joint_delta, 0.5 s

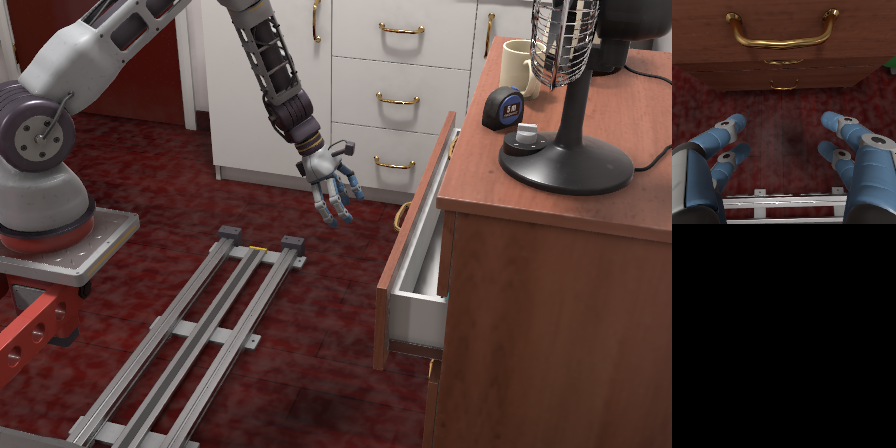R joints 37 50 109 95 -24 45, 738 -438 57, 0 -50 -87, -100 1 0, 81, tips 19 -48 146, 18 48 147, -18 48 147, -18 -48 146. Torso joints 200. Camera -697 -820 916, 82 23 -52, 28 -96 1

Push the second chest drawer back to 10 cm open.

R465471545502490534501t500500500i500501500m500500500r500500500
